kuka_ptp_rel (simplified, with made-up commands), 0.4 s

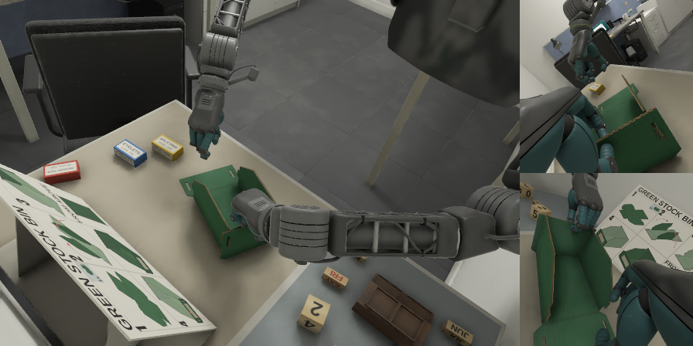R joints 19 76 -42 117 65 -34 9, 474 -284 891, 5 11 -99, 85 51 10, 24, tips 16 19 108, 16 74 107, 6 43 74, -10 40 65. L joints 50 6 -50 61 83 -74 -69, 546 -79 885, -3 -19 -98, 21 96 -19, 0, tips 17 -34 107, 20 -48 106, 6 -45 63, -10 -43 56. Torso joints 375. Base. Camera 897 191 1503, -55 -42 -72, -70 70 13

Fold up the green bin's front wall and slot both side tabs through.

R: PTP_REL {A1 2.55, A2 -2.79, A3 -1.50, A4 -6.84, A5 20.24, A6 -3.53, A7 -32.58}
R: GRIP(28.9)
L: SET_thumb({thumb_x -1.0, thumb_y 0.0, thumb_z 1.0})
L: SET_index({index_x 0.0, index_y 1.0, index_z -1.1})
